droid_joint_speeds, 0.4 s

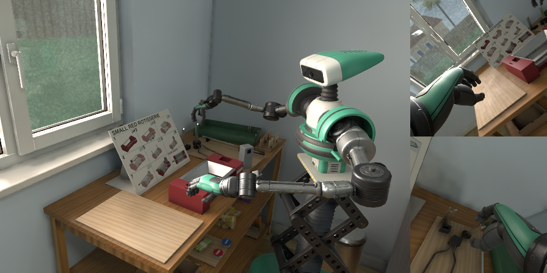R joints 34 58 -15 89 26 -78 52, 555 -534 184, 9 -10 -99, 69 -71 13, 44, tips 15 18 124, 24 76 126, 6 77 125, -10 40 66, -22 39 59. L joints 47 82 -52 98 132 -33 -57, 533 328 201, 31 -29 -90, -68 59 -43, 26, tips 15 -39 125, 21 -80 126, 4 -80 125, -12 -81 122, -28 -83 109. Torso joints 292. Base. Camera 569 1247 789, -3 -93 -37, -100 1 5

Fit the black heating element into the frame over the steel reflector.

[-0.16, -0.07, -0.11, -0.12, -0.12, 0.27, 0.15, 0.54, 0.000, 0.000, 0.000, 0.000, 0.000, 0.000, 0.000, 0.000, 0.000, 0.000, 0.000, 0.000, 0.000, 0.000, 0.000, 0.00, 0.00, 0.00, -0.01, 0.00, 0.00, 0.00, 0.73, 0.000, 0.000, 0.000, 0.000, 0.000, 0.000, 0.000, 0.000, 0.000, 0.000, 0.000, 0.000, 0.000, 0.000, 0.000, 0.001, 0.000, 0.000, 0.000]
